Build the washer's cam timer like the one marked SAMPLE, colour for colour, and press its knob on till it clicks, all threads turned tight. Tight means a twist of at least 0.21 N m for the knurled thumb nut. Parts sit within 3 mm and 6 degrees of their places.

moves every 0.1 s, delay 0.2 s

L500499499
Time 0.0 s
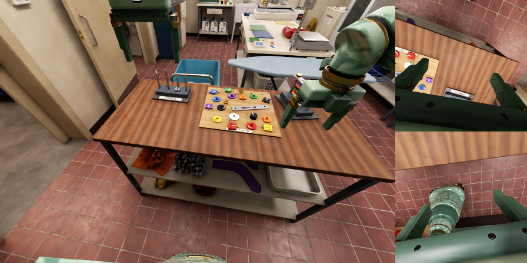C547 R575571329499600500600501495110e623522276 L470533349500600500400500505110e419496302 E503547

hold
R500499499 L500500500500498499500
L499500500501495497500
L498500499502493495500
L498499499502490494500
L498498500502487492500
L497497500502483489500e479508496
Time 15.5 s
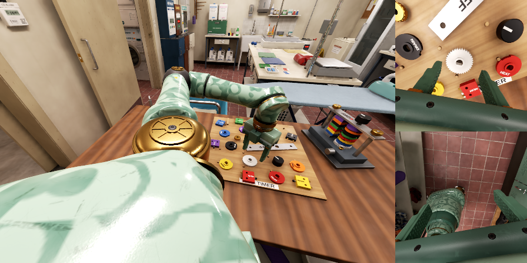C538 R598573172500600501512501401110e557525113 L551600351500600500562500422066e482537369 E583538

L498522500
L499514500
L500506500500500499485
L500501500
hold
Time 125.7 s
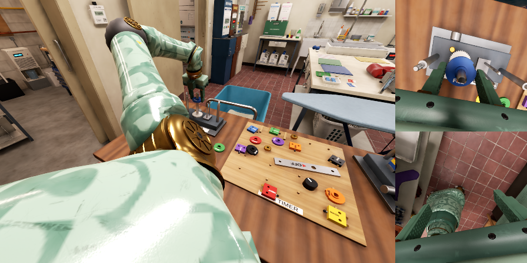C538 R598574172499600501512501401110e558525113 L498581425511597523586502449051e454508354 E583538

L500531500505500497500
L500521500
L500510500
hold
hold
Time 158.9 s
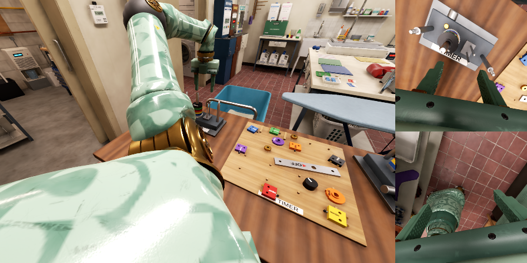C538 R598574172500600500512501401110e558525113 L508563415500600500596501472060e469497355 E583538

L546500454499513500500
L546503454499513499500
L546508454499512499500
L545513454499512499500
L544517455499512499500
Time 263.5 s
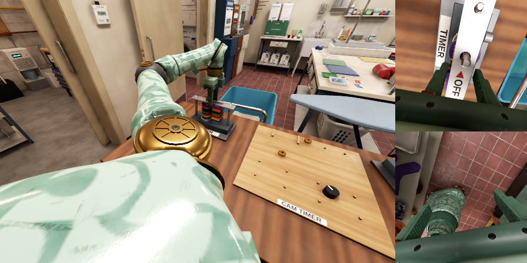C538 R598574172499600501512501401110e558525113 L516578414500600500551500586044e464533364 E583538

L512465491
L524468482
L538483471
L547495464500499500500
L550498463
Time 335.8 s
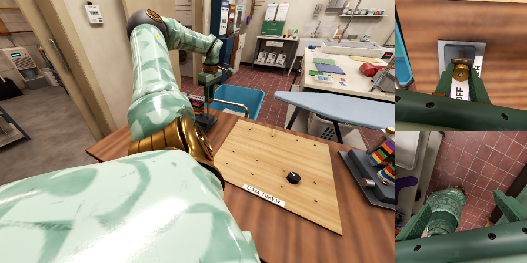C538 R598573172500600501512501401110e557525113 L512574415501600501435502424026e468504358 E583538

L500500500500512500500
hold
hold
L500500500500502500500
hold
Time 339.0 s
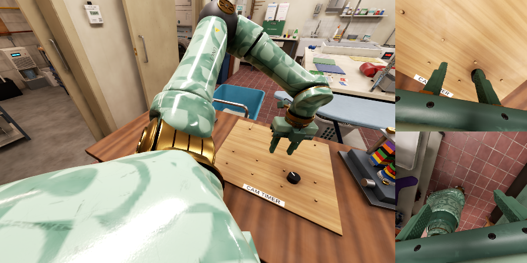C538 R598573172500600500512500401110e557525113 L573591341499600501600501494048e510500357 E583538

L518512478499479499500
L509506489499489499500
hold
hold
hold
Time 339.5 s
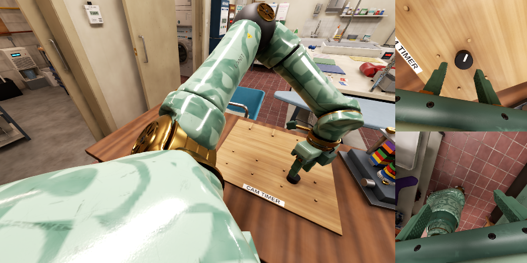C538 R598573172500600500512501401110e557525113 L583598328499600500594501534048e528501350 E583538

hold
L501503503500499499500
L501508505501498499500
L500517504
L500523501
L500521500
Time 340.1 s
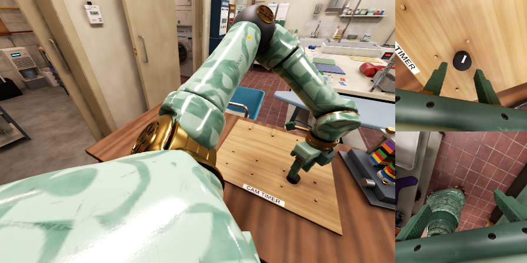C538 R598573172500600501512501401110e557525113 L584600329501600500594499535048e528503350 E583538

L500514501
L499507501
L499502500500500500460
L500500499500500500460
L500500500500500500460
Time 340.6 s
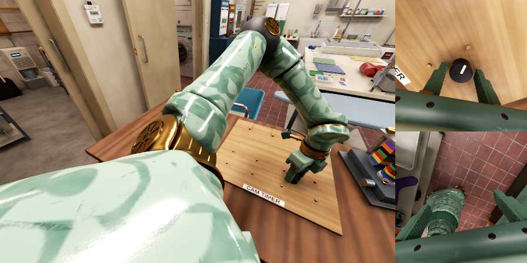C538 R598573172500600501512501401110e557525113 L584608330501600501593499536048e532507350 E583538

hold
L499499500
L499499500500500500460
L500499500500500500490
L500499500500500500490
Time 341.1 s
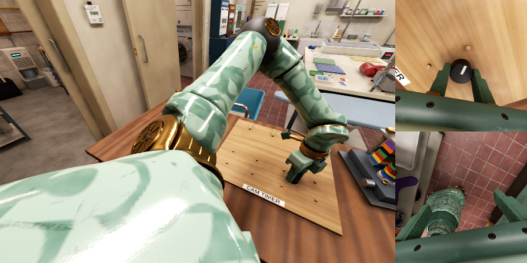C538 R598573172500600501512501401110e557525113 L584609330500600501593499536036e532507350 E583538

L500498500500500500490
L499489499
L497479502500502500500
L487469513500508501500
L474464525500516502500
L463466534501523504500
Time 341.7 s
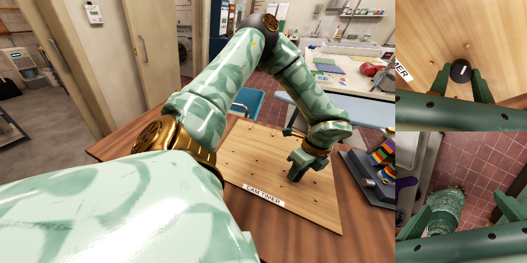C538 R597573172499600501512501401110e557525113 L584604330501600501594499535036e530505350 E583538

L458472540502527506500
L456475542501528507500
L456475543501529507500
L455475544500529506500
L455475544500529505500
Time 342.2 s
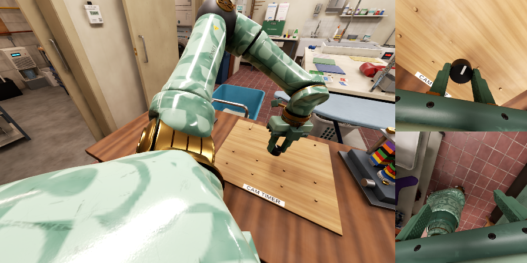C538 R598573172499600501512501401110e557525113 L566588348495600503600505496036e506498357 E583538

L456475544499529504500
L457475544499528503500
L457475544498528503500
L456475544498529503500
L455475545498529502500
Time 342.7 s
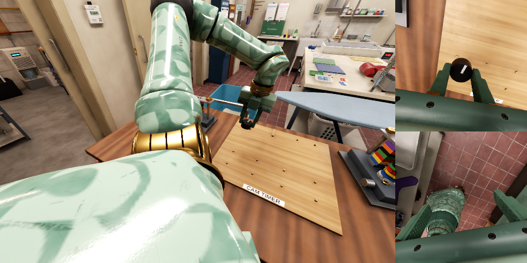C538 R598573172499600501512501401110e557525113 L543575370490599505584511447036e483493355 E583538

L455477545498528502500
L455481546498529502500
L455486547497529502500
L454491547497529500500
L454495548497529499500
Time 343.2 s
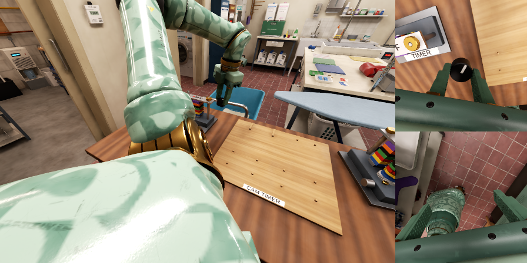C538 R598573172499600501512501401110e557525113 L520564393490599505546509412036e469489350 E583538

L453498548498529498500
L454500547498528497500
L455500546497528496500
L457500544498527496500
L466500535499521497500
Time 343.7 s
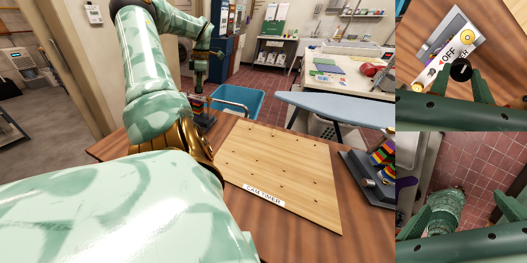C538 R598573172500600501512501401110e557525113 L497561417496600503496503400036e465496353 E583538

L476500524500514499500
L487499512501507501500
hold
L499499501
hold
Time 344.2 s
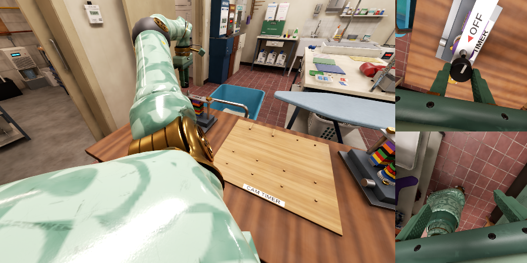C538 R598573172500600501512501401110e557525113 L482562432501600501465501406036e470507360 E583538

hold
hold
L501499499
L503500498500499500500
L505501497500498501500
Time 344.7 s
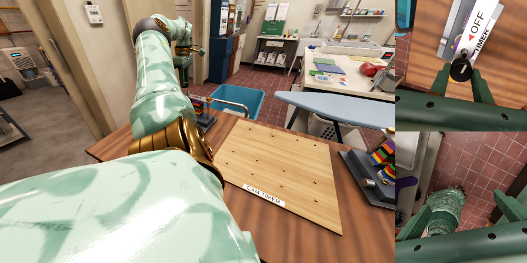C538 R598573172500600501512501401110e557525113 L482562432500600501464501407036e470507360 E583538

L505501497500498501500
L505501497
L504502497500498500500
L503504498
L503504498500499501500
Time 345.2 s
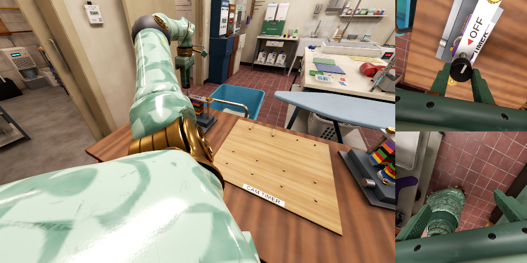C538 R598573172500600501512501401110e557525113 L484562431499600501467501406036e470506360 E583538

L503504498500499501500
L502504499
L500505499
L500506500
L500505500
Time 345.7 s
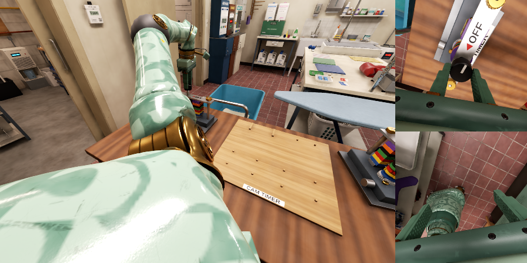C538 R598573172499600501512501401110e557525113 L486564430498600501469501405036e470506360 E583538

L500505500
L500505500
L500506500
L500507500
L500506500
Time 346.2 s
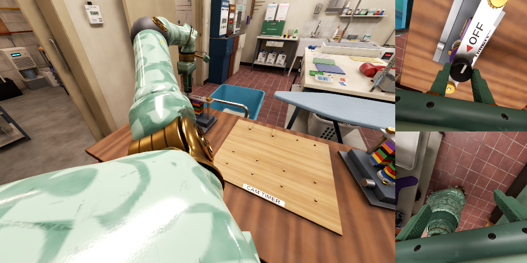C538 R598573172500600501512501401110e557525113 L486567431498600501469501405036e469507360 E583538

L500506500
L500509500
L500511501
L500501501500500500500
L500500501500500500500
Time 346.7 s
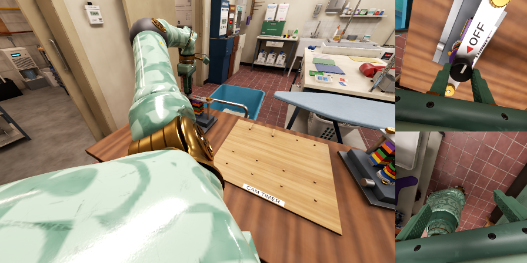C538 R598573172500600501512501401110e557525114 L486569431498600502469502405036e468508361 E583538

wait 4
L500499501
L500498501
L500497501
hold
hold
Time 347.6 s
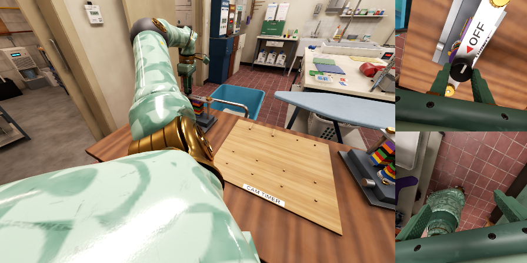C538 R598573172500600501512501401110e557525113 L486569430498600501469501405036e469507360 E583538

hold
hold
L500500500
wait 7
L500500500500500500510
hold
hold
hold
L499497500
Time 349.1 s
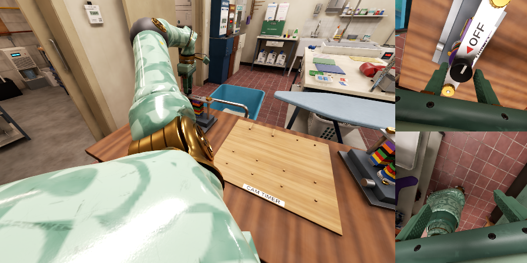C538 R598573172499600501512501401110e557525113 L486569430498600501469501405046e469507360 E583538

L500489500
L500480500500500499524
L500468500499500499500
L499460500499500499500
L500466500499500499500
L500478500
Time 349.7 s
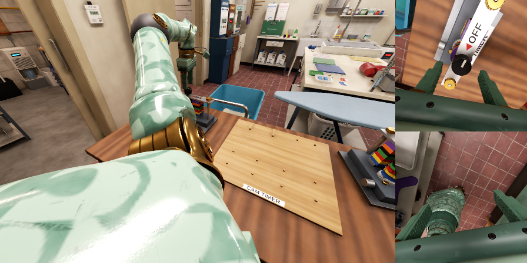C538 R598573172500600501512501401110e557525113 L486561430499600501469501405070e471505359 E583538

L500490500
hold
hold
hold
hold
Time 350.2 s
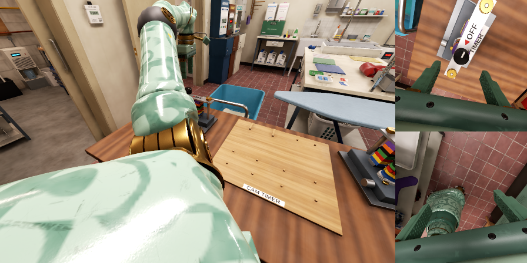C538 R598573172500600501512501401110e557525113 L486551430500600500469500405070e475502359 E583538

hold
L499500500
hold
L499500500
hold
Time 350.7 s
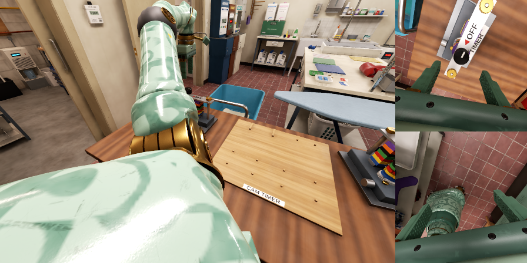C538 R598573172500600501512501401110e557525113 L486551430500600500469500405070e475502359 E583538

hold
hold
hold
hold
hold
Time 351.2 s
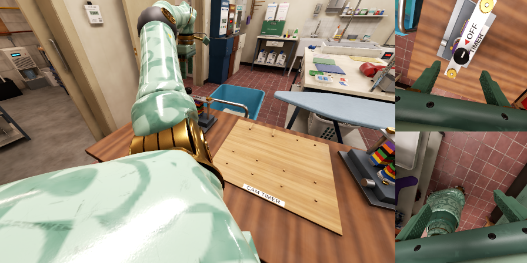C538 R598573172500600501512501401110e557525113 L486551430500600500469500405070e475502359 E583538

done
